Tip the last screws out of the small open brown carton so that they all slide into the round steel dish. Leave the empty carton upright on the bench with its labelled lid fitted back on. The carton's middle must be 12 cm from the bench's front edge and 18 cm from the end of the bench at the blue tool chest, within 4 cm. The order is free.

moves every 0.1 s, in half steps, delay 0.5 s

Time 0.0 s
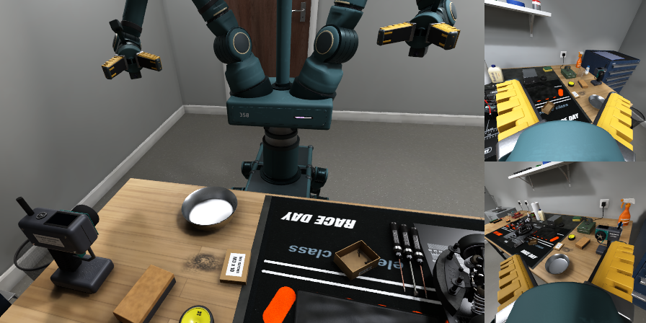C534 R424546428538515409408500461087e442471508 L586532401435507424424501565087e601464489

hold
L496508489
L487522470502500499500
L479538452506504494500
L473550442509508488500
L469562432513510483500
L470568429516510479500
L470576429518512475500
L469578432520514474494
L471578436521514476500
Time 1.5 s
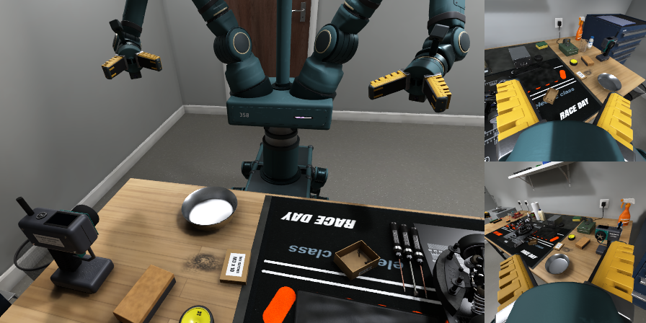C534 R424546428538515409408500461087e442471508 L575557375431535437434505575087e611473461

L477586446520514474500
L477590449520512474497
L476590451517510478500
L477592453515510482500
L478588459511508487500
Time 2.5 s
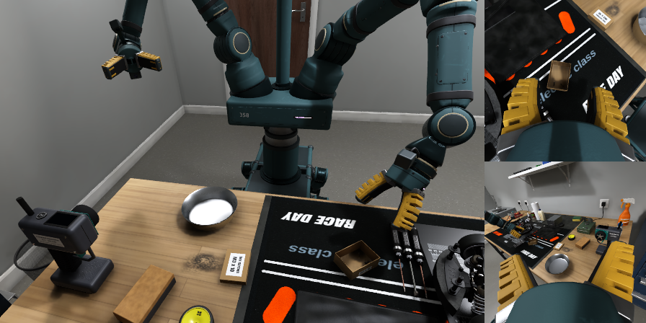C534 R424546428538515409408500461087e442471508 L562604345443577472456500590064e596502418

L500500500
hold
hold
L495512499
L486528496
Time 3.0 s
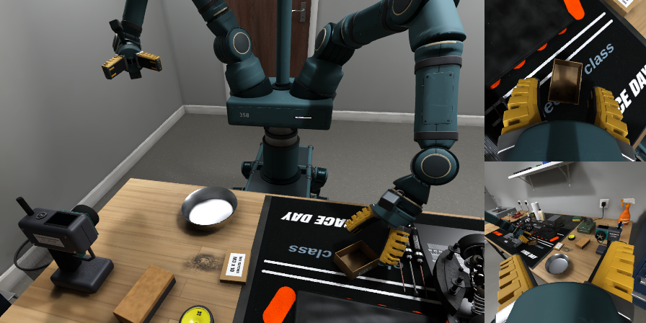C534 R424546428538515409408500461087e442471508 L558618340445579474456499590064e591516408

L483538494500502500500
L487534494
L494524497
hold
hold
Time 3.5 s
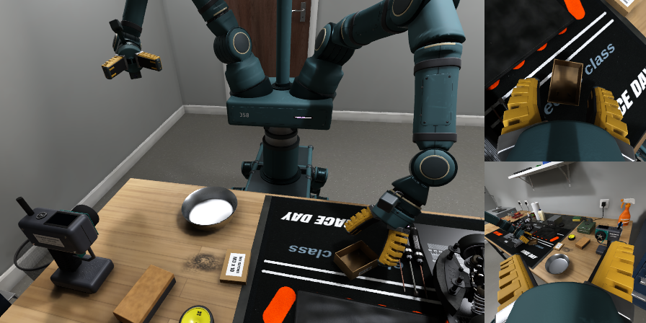C534 R424545428538515409408500461087e442471508 L557620340445579473456500590064e591517408

L500500500500500500483
L500500500
hold
hold
hold
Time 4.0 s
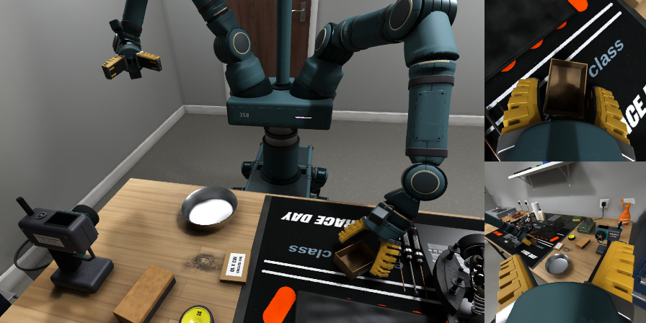C534 R424546428538515409408500461087e442471508 L555626339444579474457500590064e589523406

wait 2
L500492500
L500482500500500500496
L500468500
L500458500
L500458500
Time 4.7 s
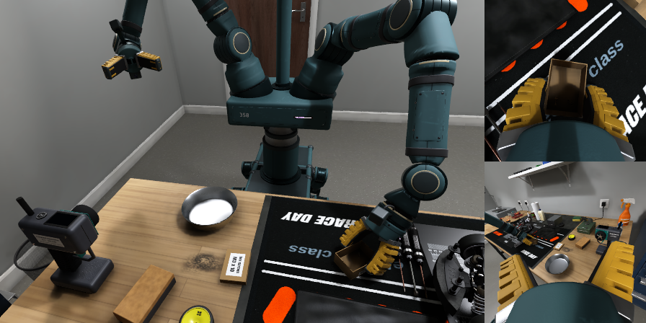C534 R424546428538515409408500461087e442471508 L555626339444579474457500590049e589523406

L500464500
L500476500
hold
hold
L500500500
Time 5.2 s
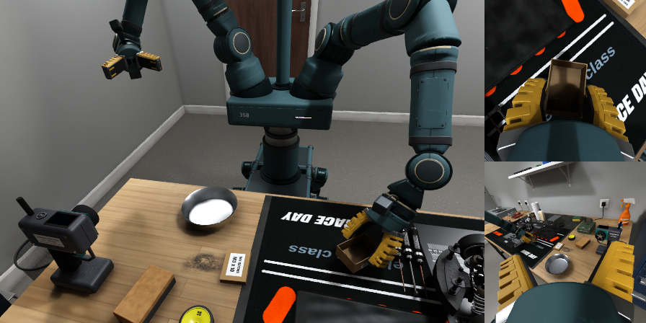C534 R424546428538515409408500461087e442471508 L555619339444579474457500590049e589518407

hold
L488494507499500498500
L471486517495500496500
L452480526492502491500
L442480532487506482500
L436482533481508476500
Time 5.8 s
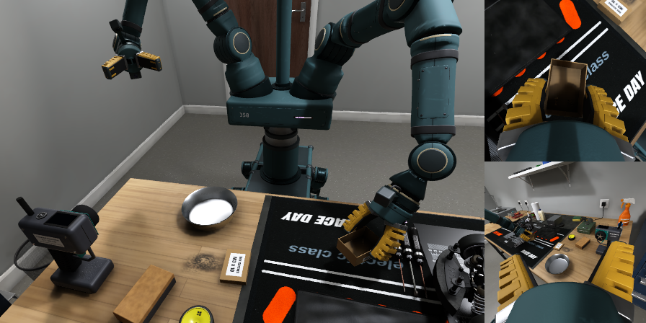C534 R424546428538515409408500461087e442471508 L555615339444579474457500590049e588514409

L438484532479508473500
L442488532479506473500
L439490531478508474500
L440492533477508472500
L442492532478508471500
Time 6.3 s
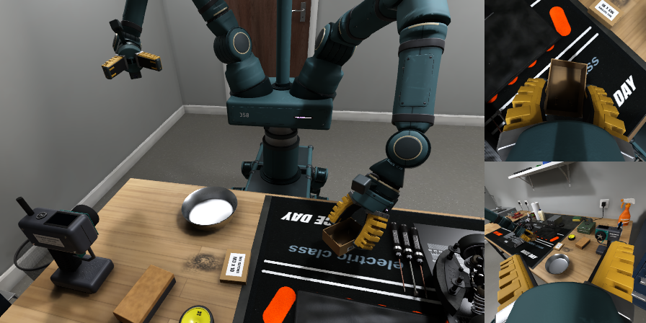C534 R424545428538515409408500461087e442471508 L548612343448580471458505591049e585507412

L439494531478508471500
L439496531479508473500
L442496532478506474500
L442496532478506474500
L441496530479508473500
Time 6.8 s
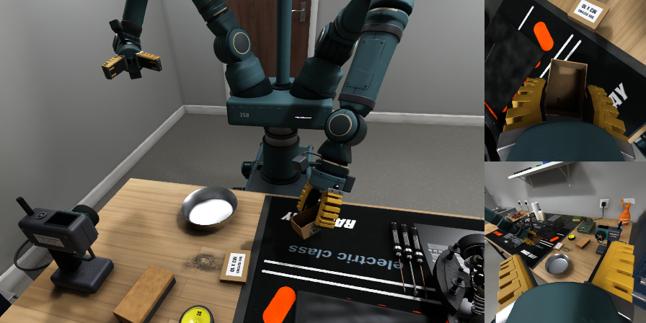C534 R424546428538515409408500461087e442471508 L530608352468584457471535589049e577500415

L439500531478508471500
L440500533477508472500
L440500533477508472500
L440498533478508471500
L439500531478508471500
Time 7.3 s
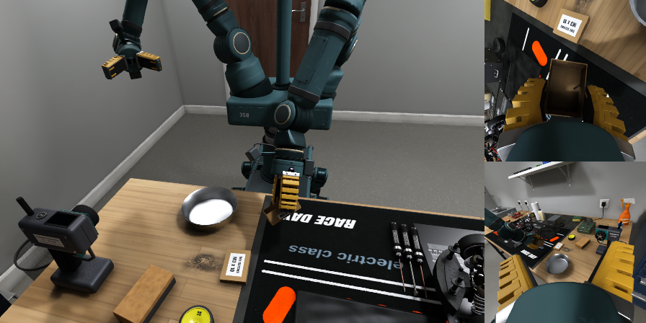C534 R424546428538515409408500461087e442471508 L514606361485580441489557581049e558497418

L438502532478506474500
L434502534478506474500
L434502537482506478500
L437504535489504486500
L452506526493504492500
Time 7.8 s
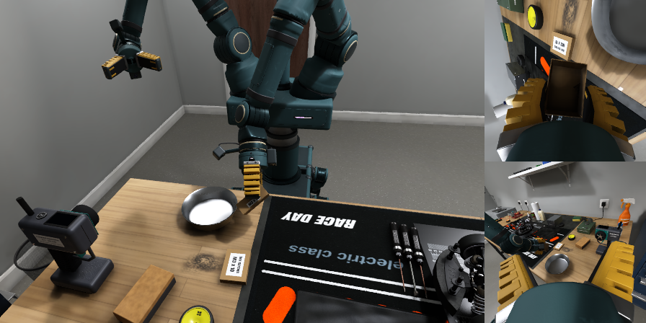C534 R424546428538515409408500461087e442471508 L498606369500568427512572568049e536500425

L477504511
hold
L500498500501500502500
hold
L498500501497500495500
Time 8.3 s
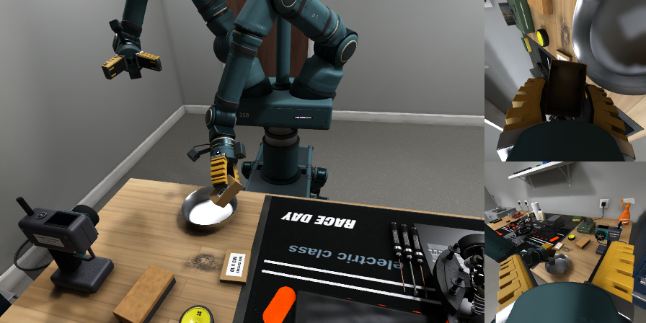C534 R424546428538515409408500461087e442471508 L481607378508554417531578554049e516507435

L497500502490504487500
L493500504483506480500
L491500505479506475500
L490500506478508474500
L490500506479508473500
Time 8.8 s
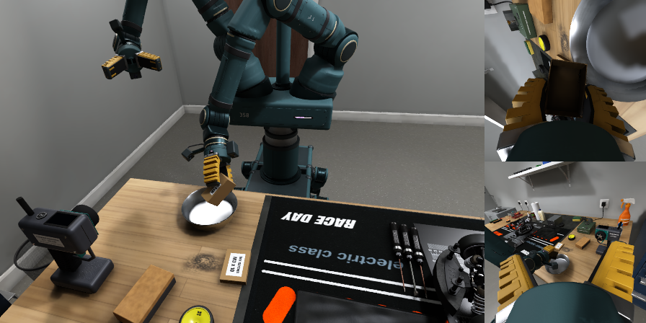C534 R424546428538515409408500461087e442471508 L478607380508553416533578553049e514508436

L490500506479508473500
L491500508478508474500
L491500508478508474500
L491500508480506474500
L491500505482506478500
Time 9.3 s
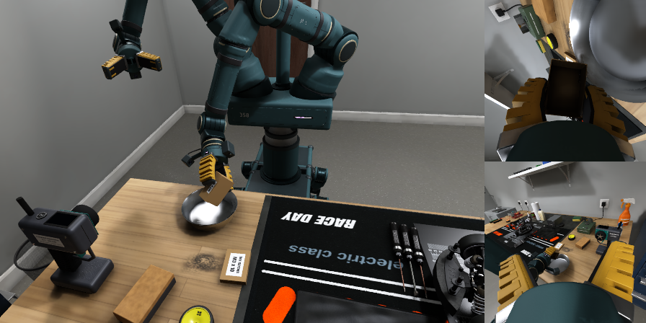C534 R424546428538515409408500461087e442471508 L476607380512541409547578541049e507513441

L491500505483506480500
L494496506484506481500
L494492506485504483500
L494488506486504485500
L494484506485504483500
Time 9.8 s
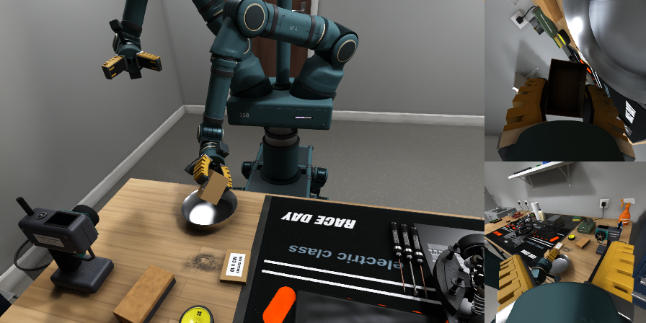C534 R424546428538515409408500461087e442471508 L474607382512518402569569521049e498522448

L494480506487506482500
L496480505488506484500
L496482505486504485500
L496486505487504487500
L498490504492502491500
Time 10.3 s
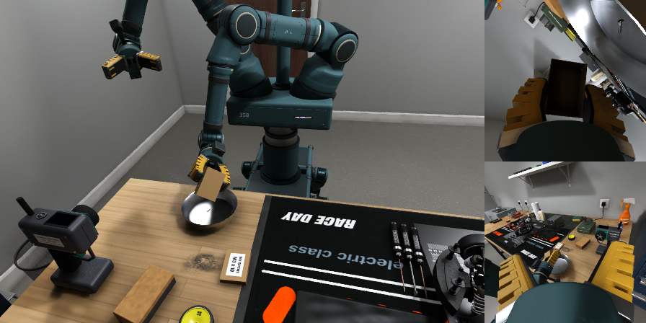C534 R424546428538515409408500461087e442471508 L472606384509502400581558509049e494527452

hold
hold
hold
L493496500505498509500
L487490501513494518500
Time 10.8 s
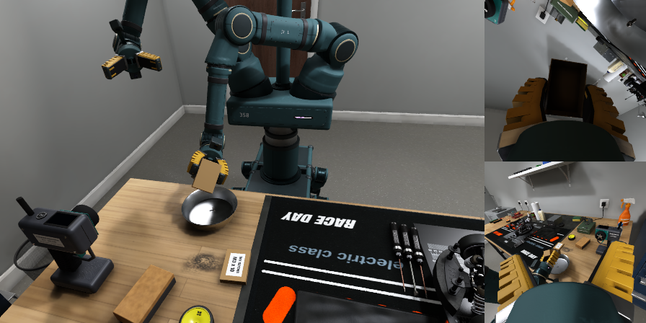C534 R424546428538515409408500461087e442471508 L471601385505490401588547500049e492528457

L481488500518492527500
L477490500520492530500
L474494499521490532500
L475496501520490530500
L473498502520490530500
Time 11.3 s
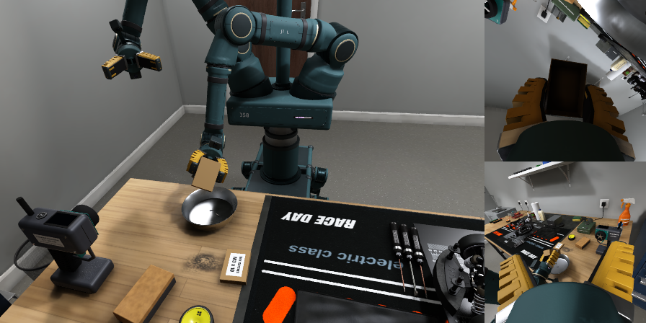C534 R424546428538515409408500461087e442471508 L470600385504489401589546499049e492528457

L472498500521490532500
L472502500521490532500
L472502500521492532500
L473502502521492532500
L473504502520490530500
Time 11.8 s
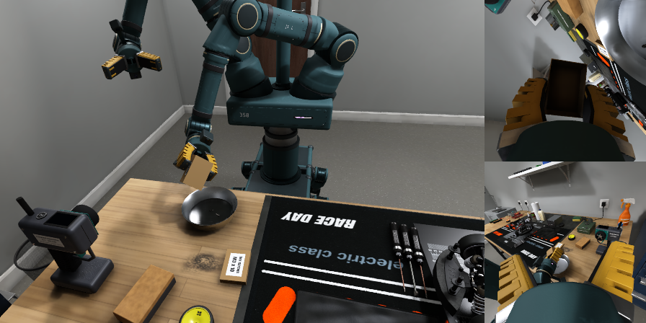C534 R424546428538515409408500461087e442471508 L464598386513509401573566516049e496521453

L472504500520490530500
L472506500521490532500
L475508501519490533500
L475510501519490533500
L475510501520492530500
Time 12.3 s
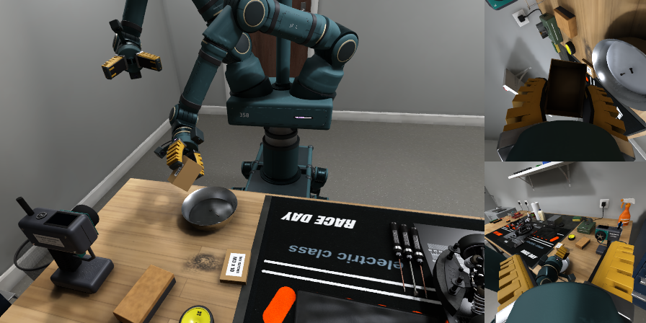C534 R424546428538515409408500461087e442471508 L456598386516532406549580535049e500517448

L475510501521492532500
L477512500521490532500
L475514501521490532500e511502484
L478516502520490530500
L478516502521490532500
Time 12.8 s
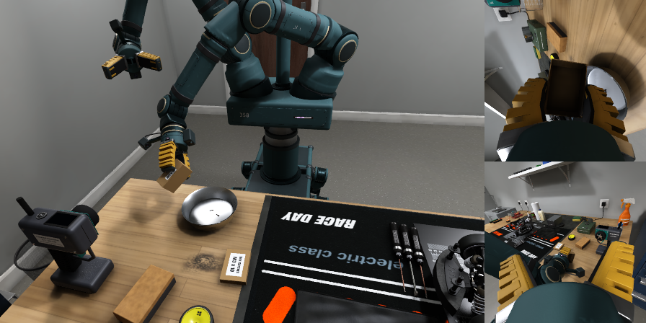C534 R424546428538515409408500461087e442471508 L450600386513550415524582552049e503517443

L482518501521492532500
L481520500519492533500
L482522501521490532500
L484524500521490532500
L487524501521490532500
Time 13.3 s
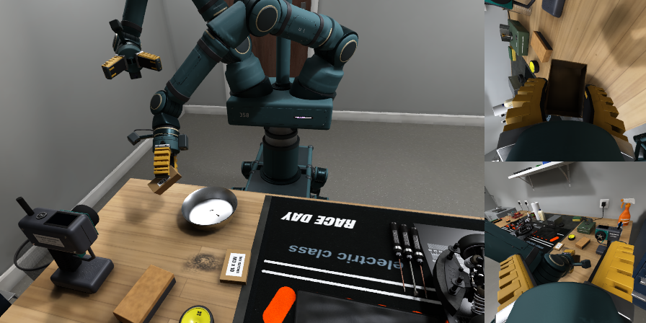C534 R424546428538515409408500461087e442471508 L443603386502569428492572569049e507518438

L488524500521490532500
L489524502520492530500
L491526501521492532500
L494526501521490532500
L494526501520490530500
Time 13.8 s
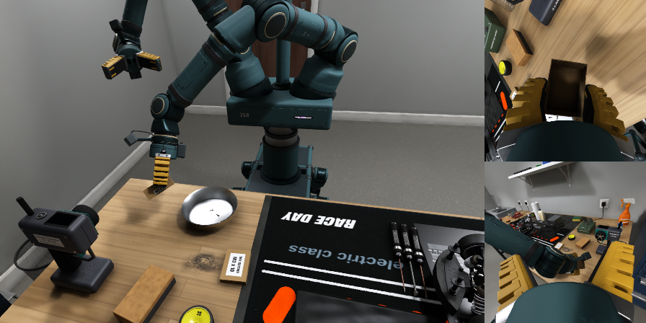C534 R424546428538515409408500461087e442471508 L438608387488579440470555578049e511520431

L494526501516492528500
L496524500514494524500
L497528499514494520500
L497534499512494516500
L499534498506496510500
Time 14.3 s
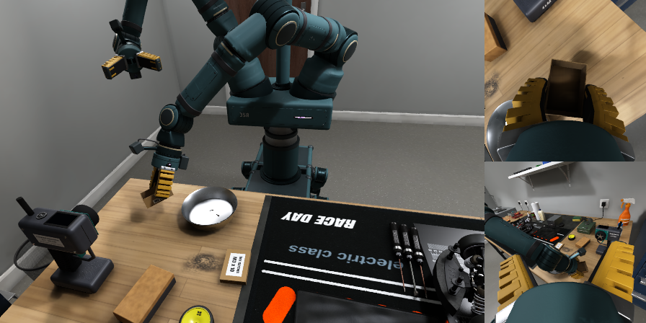C534 R424546428538515409408500461087e442471508 L435615387467583455449524582049e516523425

L500532500
L500516500
hold
L500500500
hold
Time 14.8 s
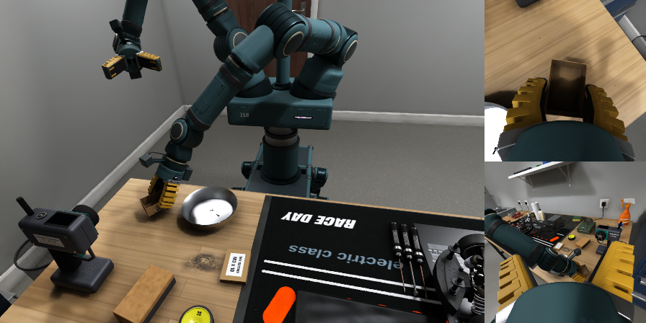C534 R424546428538515409408500461087e442471508 L434622387453580463441503581049e519528421

L500500500500500500513
hold
hold
hold
L500496500
L500478500
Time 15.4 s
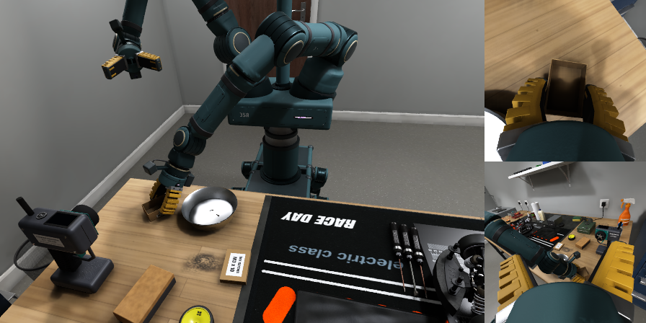C534 R424546428538515409408500461087e442471508 L434627387451579463440500580049e519532420

L502458496
L521450481500496500500e517456502
L544458460500488500500e529458494
L563472445500478500500
L573482434500470500500
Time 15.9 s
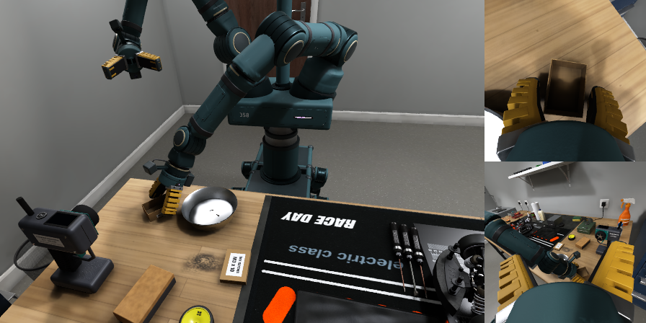C534 R424546428538515409408500461087e442471508 L434627387451579463440500580064e519532420

L574490433500466500500
L576496432502466499500
L576498432502464499500
L578500431500464500500
L578500431500464500500
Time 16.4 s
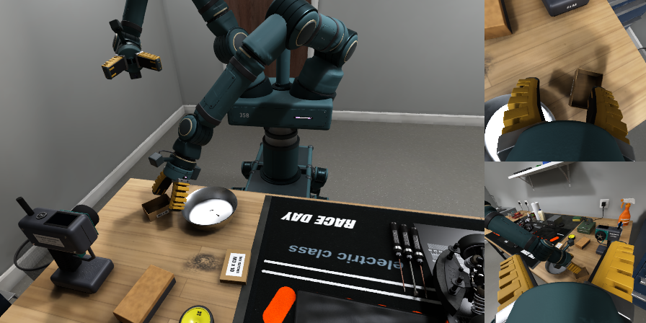C534 R424546428538515409408500461087e442471509 L442617380454579459433500574064e525522419

L576502432501464497500
L576506432501464497500
L574510433500466500500
L570514438500472500500
L559518447500478500500
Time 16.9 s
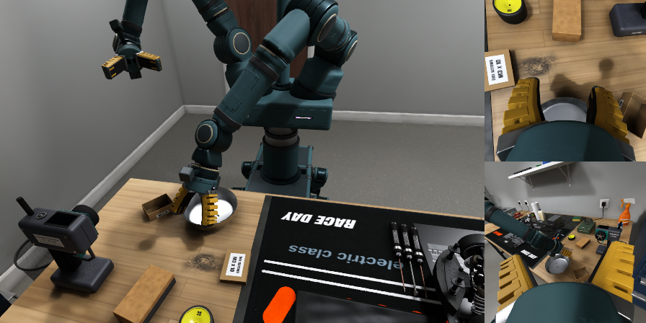C534 R424546428538515409408500461087e442471509 L465615360471579446412499547064e534520414

L540524465500488500500
L521530481500494500500
L508522493
hold
hold
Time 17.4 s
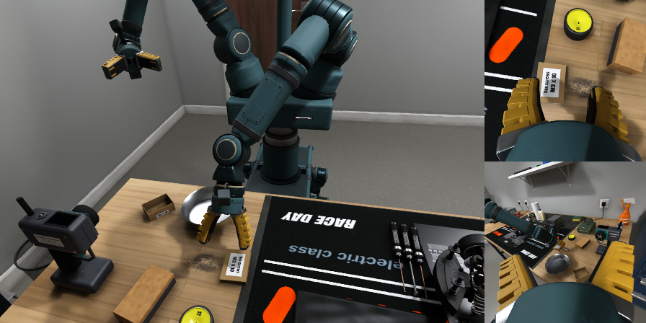C534 R424546428538515409408500461087e442471509 L484618343488580441402500519064e541523410

hold
hold
L498514497
L498526492500502500500
L498528492
L499520494
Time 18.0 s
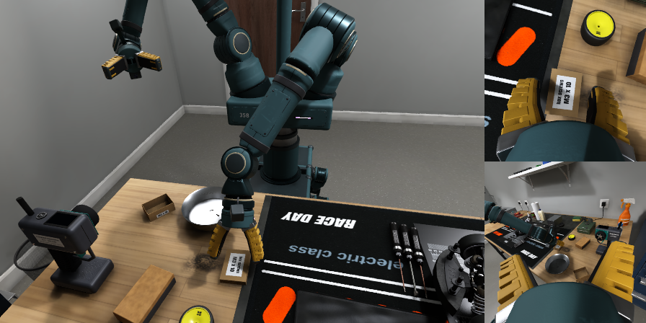C534 R424546428538515409408500461087e442471508 L488622339491580441401500515064e543528408

L499512498
hold
L500500500
L501500502500500500484
hold
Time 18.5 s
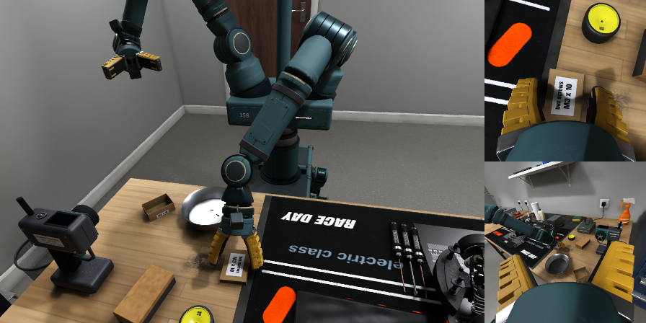C534 R424546428538515409408500461087e442471509 L488626337490580441401500516064e542532407

hold
hold
hold
hold
L499498498
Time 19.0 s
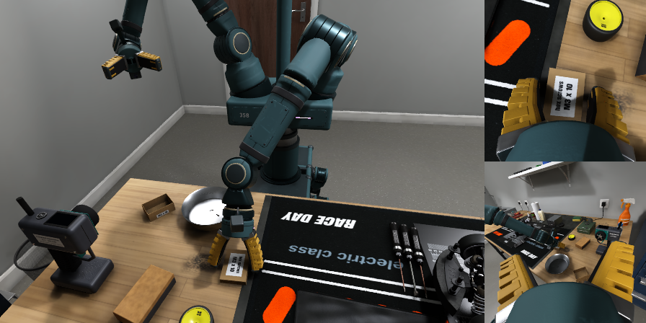C534 R424546428538515409408500461087e442471509 L488628337490580441401500516064e541533407

L499486498500500500496
L500470500
L500460500
L500462500
L500474500
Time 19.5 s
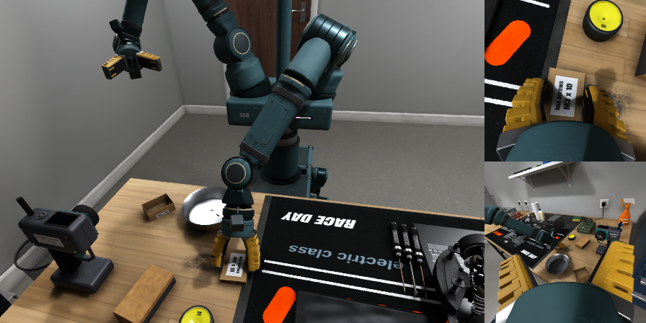C534 R424546428538515409408500461087e442471509 L488628337490580441401500516052e542533407

hold
hold
hold
L490484511500502500500
L476470526500506500500
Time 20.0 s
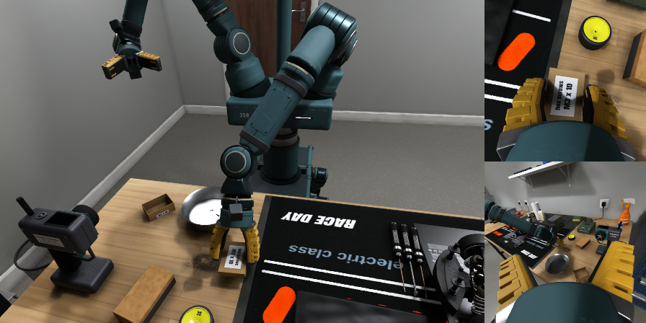C534 R424545428538515409408500461087e442471509 L488620337490580441401500516052e543528408

L457468546499514498500
L444476563499524498500
L436482573500530500500
L434486576501534502500
L430490578501536502500e476478519
L428494579500538500500
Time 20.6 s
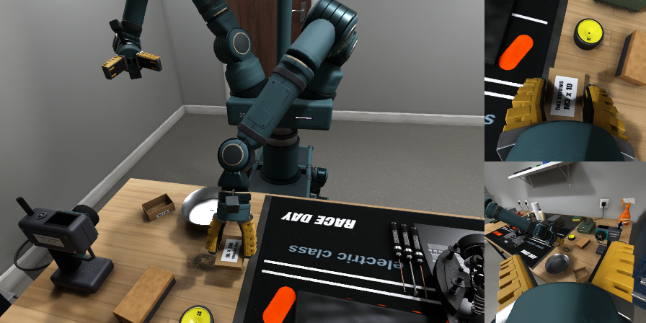C534 R424546428538515409408500461087e442471509 L486616340489580441402500518052e543524409

L427496580500538500500
L429500581502536499500
L431504580502536499500
L432506577500536500500
L434508574500532500500
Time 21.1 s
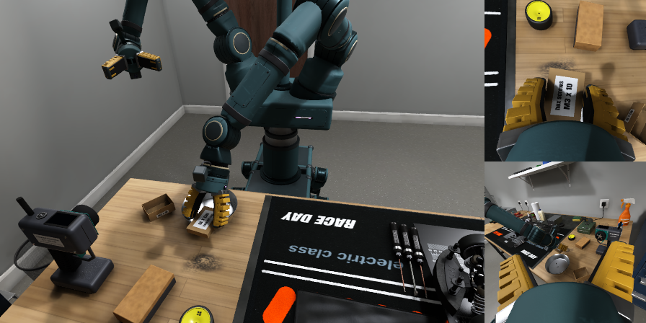C534 R424546428538515409408500461087e442471508 L471612356475580445409500540052e538517414

L444510563501524502500
L457516549501516502500
L472520531500508500500
L484512516
hold
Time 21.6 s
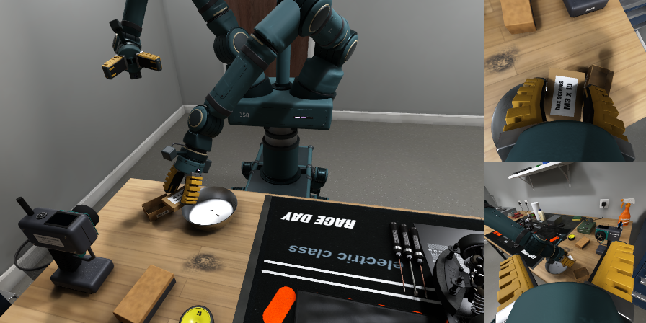C534 R424546428538515409408500461087e442471508 L450612380457580458430500571052e530516418

L500500500
hold
L499502498
L491500489507500500500
L480500477513498499500
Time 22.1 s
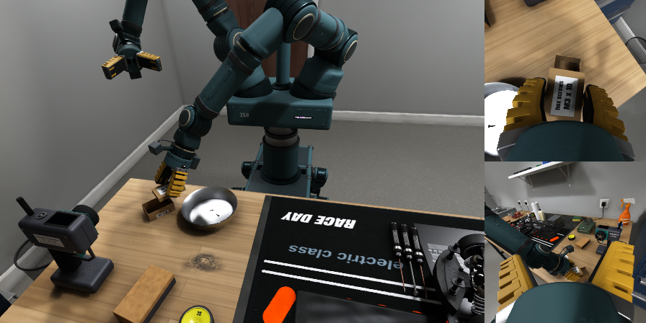C534 R424546428538515409408500461087e442471508 L440615391452580464440500580052e524519421

L469498472518498499500
L469502472521500499500
L478506474519500500500
L483512480513500502500
L488516491
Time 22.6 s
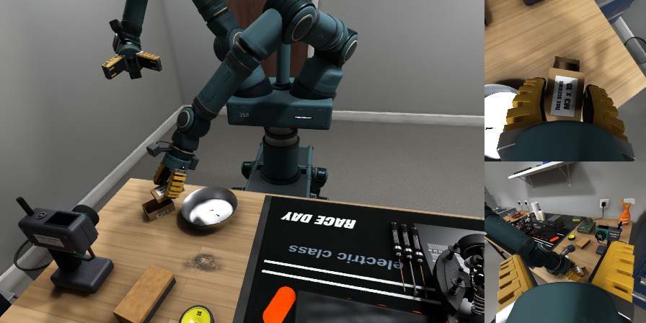C534 R424546428538515409408500461087e442471508 L439615390452581465440498580052e524520421

L495516499
L500514500
L501510502
L501508506497500499500
L502506511493500500500
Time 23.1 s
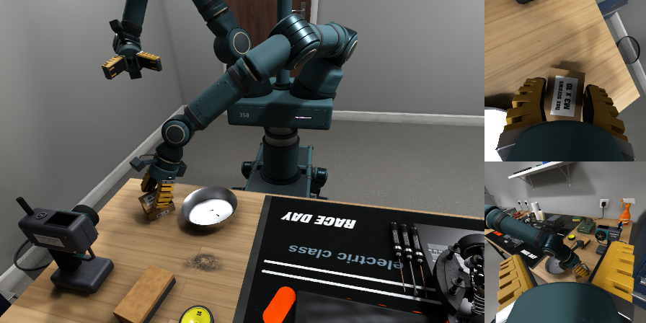C534 R424546428538515409408500461087e442471508 L432617384453585478439486578052e526533415

L501506513488502500500
L502506511484502500500
L501510509481500500500e454460548
L500508507481500500500
L499506503488500500500
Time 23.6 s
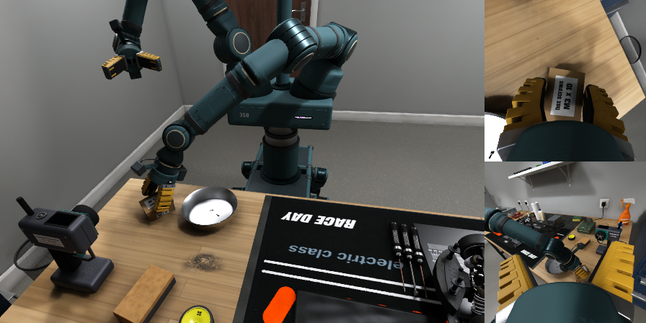C534 R424546428538515409408500461087e442471508 L432620384452585477439487578052e525535415

L501508502496500500500
L502510499
L500508500498500501500
hold
hold
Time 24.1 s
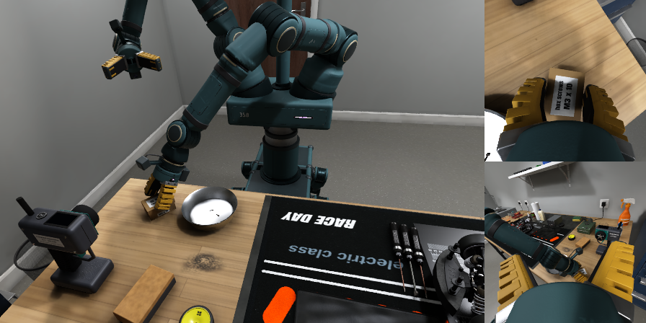C534 R424546428538515409408500461087e442471508 L432622387452581465440499580052e515527425

hold
L500502500
L500502500499500498514
hold
hold
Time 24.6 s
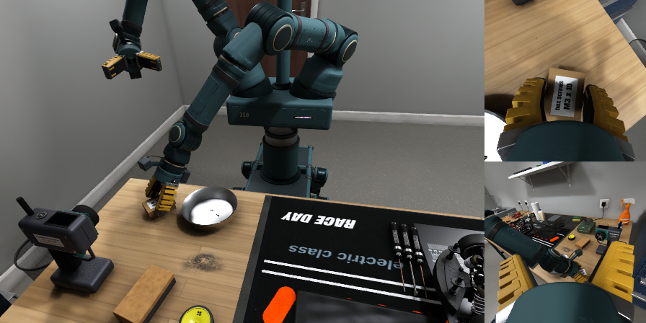C534 R424545428538515409408500461087e442471508 L432624386452580464440500580052e513527427

hold
hold
hold
L502486499
L504462502
L512438509500500500515
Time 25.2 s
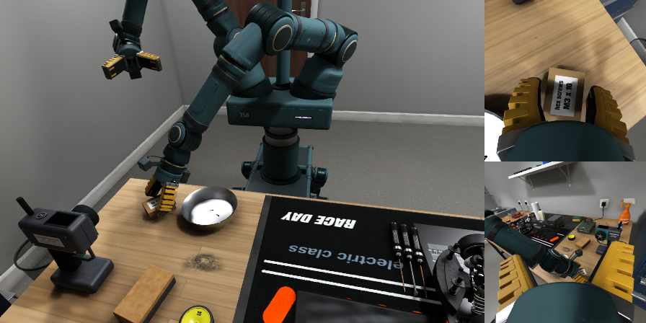C534 R424546428538515409408500461087e442471508 L432624387452580464440500580061e513527427

L523420519
L534418526500500500521
L543424533
L545442534
L540458532e530444519
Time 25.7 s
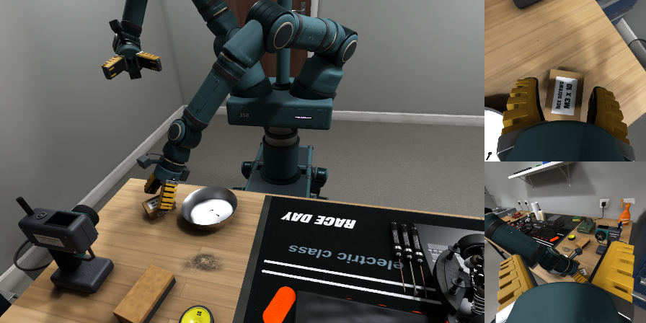C534 R424546428538515409408500461087e442471508 L432622386452580464440500580066e514524427

L528476523e518464515
hold
hold
hold
L500500500
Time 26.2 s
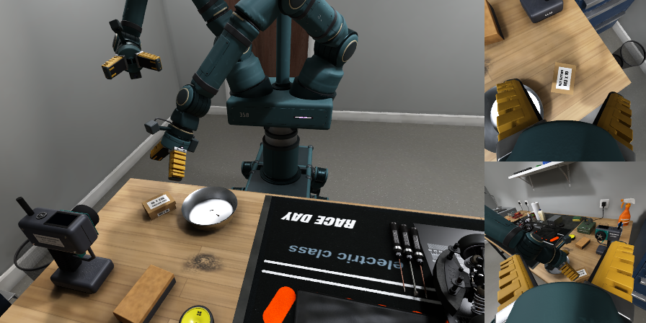C534 R424546428538515409408500461087e442471508 L440602393452580463440500580087e524504430

hold
hold
hold
hold
hold
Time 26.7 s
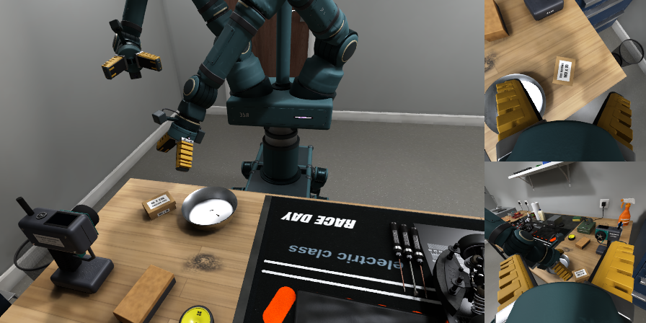C534 R424546428538515409408500461087e442471508 L445598396452580463440500580087e526499432

hold
hold
hold
hold
hold
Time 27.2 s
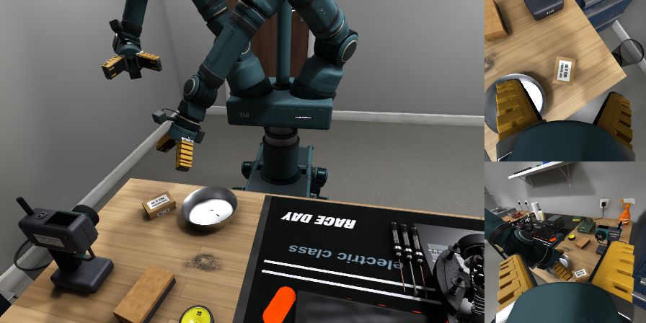C534 R424546428538515409408500461087e442471508 L445598396452580463440500580087e526499432

hold
hold
hold
hold
hold
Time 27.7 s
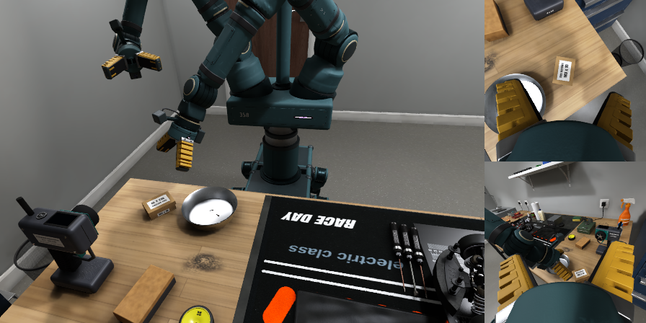C534 R424546428538515409408500461087e442471508 L445598396452580463440500580087e526499432

done
